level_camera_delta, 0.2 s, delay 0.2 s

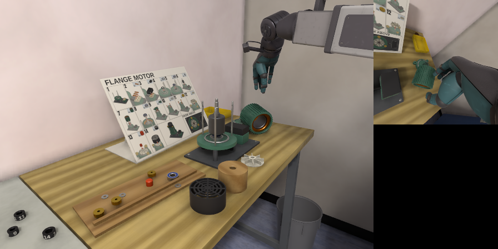R 260 170 865, 6 100 -1, 1 1 100, 48, tips 15 16 122, 21 80 123, 4 80 123, -13 80 120, -27 81 107. Base. Camera 1194, -1 33 94, 100 4 0

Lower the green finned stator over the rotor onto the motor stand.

R502516520499532493534t500481500i500517498m500517500r500518500l500514495 B500500500
